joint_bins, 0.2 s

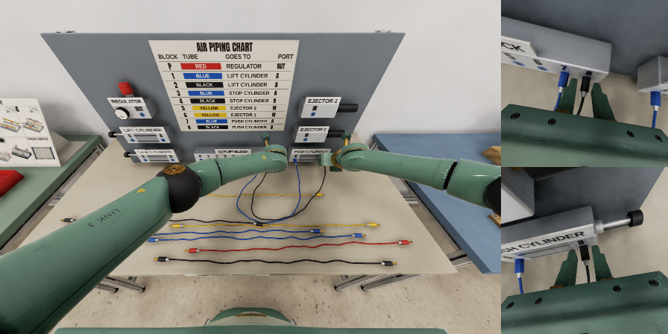R joints 80 47 -102 80 51 -41 -105, 650 -317 877, 67 1 -74, 2 -100 0, 25. L joints 74 -13 -94 42 50 -68 -85, 647 -69 874, 67 1 -74, 1 -100 -1, 25. Torso joints 349. Base. Head 0 47. Camera 142 0 1385, 68 0 -73, 0 -100 0

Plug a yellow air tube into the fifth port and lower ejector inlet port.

129 132 129 137 126 121 135 59 129 134 130 144 129 115 138 58 128 128 128 128 128 128
